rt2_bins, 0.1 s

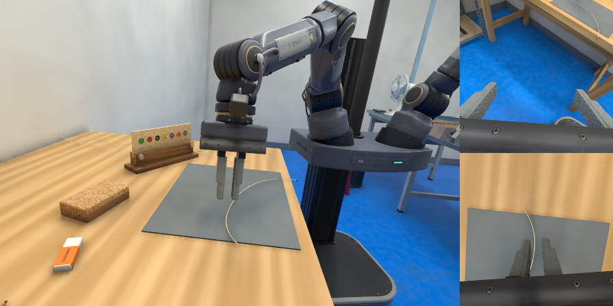R 553 -581 870, 23 -4 -97, 0 -100 4, 15. L 408 77 938, 32 -73 -60, -88 -46 10, 110. Camera 963 -636 1077, -94 12 -31, 11 99 7

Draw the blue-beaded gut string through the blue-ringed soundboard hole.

0 131 128 123 129 135 134 220 128 128 128 128 128 128 0
